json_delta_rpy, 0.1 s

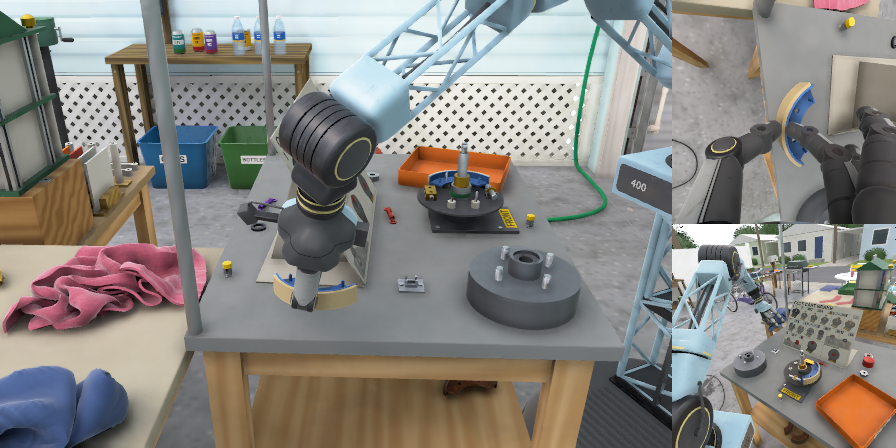R 886 15 91, -4 -37 -93, -53 -78 34, 2, tips 0 -14 175, 30 102 173, 0 11 178, -30 100 174. Base. Camera 1135 708 555, -35 -83 -44, -92 39 -1

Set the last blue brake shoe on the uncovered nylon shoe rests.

{"arm": {"position": {"x": -22.4, "y": 2.3, "z": 6.1}, "grip": 0.00, "index": {"index_x": 0.0, "index_y": -2.5, "index_z": 1.7}}}
